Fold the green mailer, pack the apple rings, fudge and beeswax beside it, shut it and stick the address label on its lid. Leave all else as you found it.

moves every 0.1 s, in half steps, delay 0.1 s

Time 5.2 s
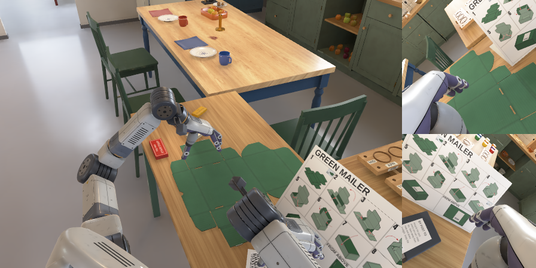C537 R547658354500600500594500535096t515488623i521606624m504606625r487607622l472604602e559622270 L502663448500600500406500465096t515512623i521394624m504394625r487393622l472396602e421672435

hold
R500496500 L500496500
R500488500e500488500 L500486500e500488500
R500474500e500472500 L500474500e500474500
R500460500e500460500 L500462500e500462500
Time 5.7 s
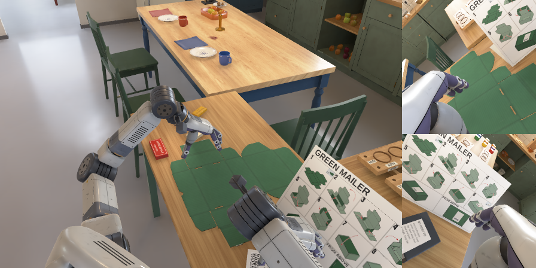C537 R547656354500600500594500535096t515488623i521606624m504606625r487607622l472604602e558620270 L502660448500600500406500465096t515512623i521394624m504394625r487393622l472396602e421669435

R499450498e498454501 L500452500e500452500
R500444500e498452501 L500444500e501444502
R500450500e498452501 L500448500e500448500
R498456501e500454500 L500454500e500456500
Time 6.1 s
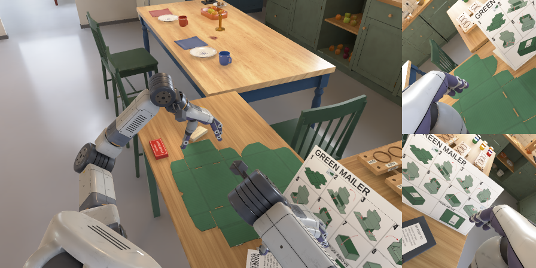C537 R547645354500600500594500535096t515488623i521606624m504606625r487607622l472604602e558610270 L502650448500600500406500465096t515512623i521394624m504394625r487393622l472396602e421658436

R500456500e500454500 L500456500e500456500
R500454500e500454500 L500454500e500454500
R500454500e500456500 L500456500e500454500
R500456500e500456500 L500456500e500456500
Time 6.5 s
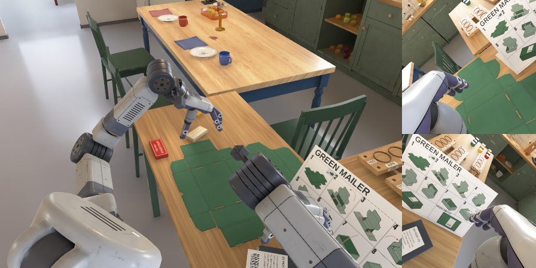C537 R547636354500600500594500535096t515488623i521606624m504606625r487607622l472604602e558601270 L502641448500600500406500465096t515512623i521394624m504394625r487393622l472396602e421649436

R500458500e500456500 L500458500e500458500
R500458500e500456500 L500456500e500458500
R500458500e500458500 L500458500e500458500
R500458500e500458500 L500458500e500458500
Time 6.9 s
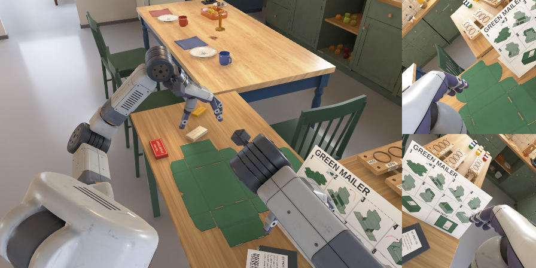C537 R547627354500600500594500535096t515488623i521606624m504606625r487607622l472604602e558592270 L502632448500600500406500465096t515512623i521394624m504394625r487393622l472396602e421640436

R500458500e500458500 L500458500e500458500
R500464500e503460501 L500464500e500464500
R500474500e504468500 L500474500e499474498
Re503482501
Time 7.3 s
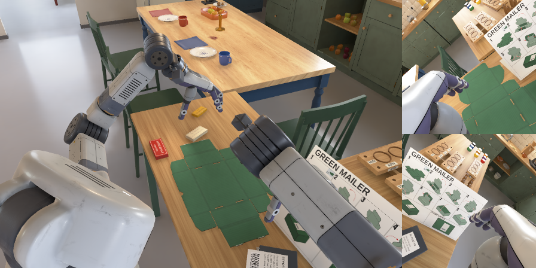C537 R547619354500600500594500535096t515488623i521606624m504606625r487607622l472604602e558584270 L502624448500600500406500465096t515512623i521394624m504394625r487393622l472396602e421633435

hold
hold
hold
hold
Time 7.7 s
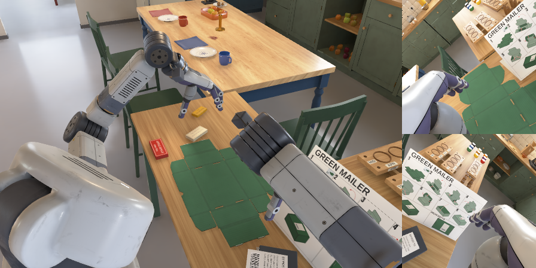C537 R547619354500600500594500535096t515488623i521606624m504606625r487607622l472604602e559583270 L502624448500600500406500465096t515512623i521394624m504394625r487393622l472396602e421633435

hold
B500503500
B500509500
B500517500
L498502505 B499525501
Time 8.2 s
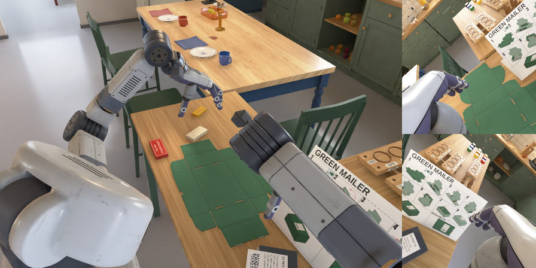C537 R546619357500600500594500535096t515488623i521606624m504606625r487607622l472604602e557583273 L501624451500600500406500465096t515512623i521394624m504394625r487393622l472396602e419633439

B499533501
B500540501
B500545501
B499550501
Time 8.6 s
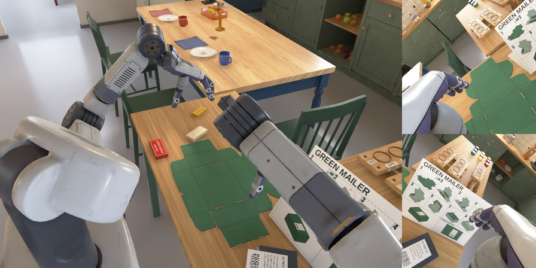C537 R540619373500600500594500535096t515488623i521606624m504606625r487607622l472604602e552583289 L495624466500600500406500465096t515512623i521394624m504394625r487393622l472396602e413633454

B499556501
B500561501
B500565501
B499568502
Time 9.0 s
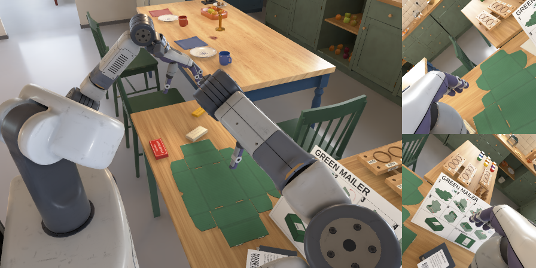C537 R531619396500600500594500535096t515488623i521606624m504606625r487607622l472604602e543583313 L485624490500600500406500465096t515512623i521394624m504394625r487393622l472396602e404633477

B499571502
B500573502
B500574501
B499575501
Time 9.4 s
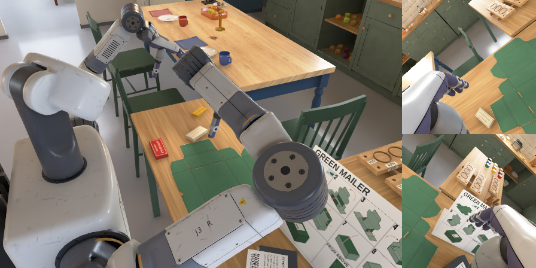C537 R520619426500600500593500536096t515488623i521606624m504606625r487607622l472604602e532583342 L473624519500600500407500464096t515512623i521394624m504394625r487393622l472396602e392633505

B499574501
B500572502
B500569502
B500566502
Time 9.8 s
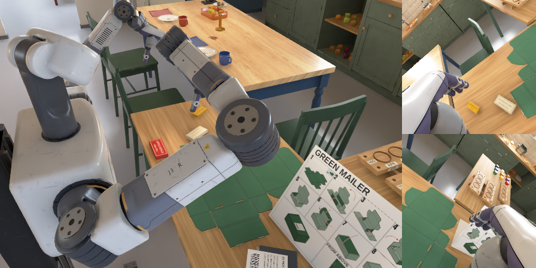C537 R508619455500600500593500536096t515488623i521606624m504606625r487607622l472604602e521583371 L461624549500600500407500464096t515512623i521394624m504394625r487393622l472396602e380633534

B500563501
B500560501
B500555501
B501549501
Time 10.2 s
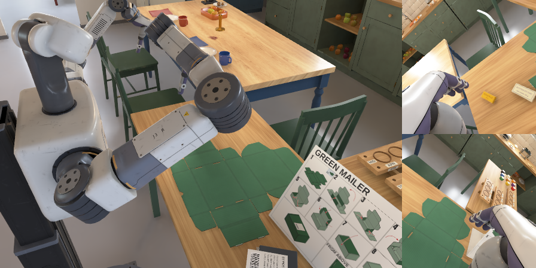C537 R498619480500600500593500537096t515488623i521606624m504606625r487607622l472604602e512583395 L451624573500600500407500463096t515512623i521394624m504394625r487393622l472396602e370633558

B501543501
B500537501
B500530501
B500523500
